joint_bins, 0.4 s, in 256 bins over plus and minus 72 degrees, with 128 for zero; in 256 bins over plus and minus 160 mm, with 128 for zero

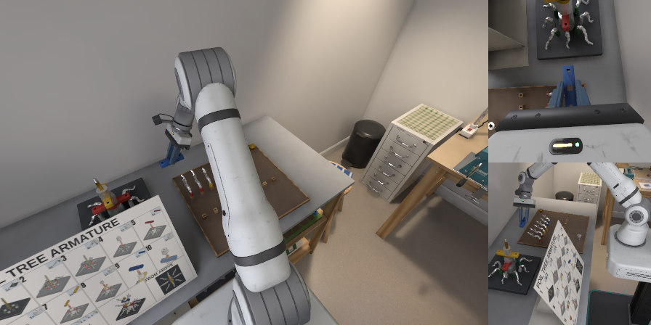R joints 13 44 88 33 61 58, 646 -22 166, -3 50 -87, 100 0 -3, 22. Torso joints 529. Base. Camera -10 104 781, 57 -39 -72, -57 -82 0

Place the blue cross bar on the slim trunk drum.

113 116 138 132 124 140 37 128 128 128 128
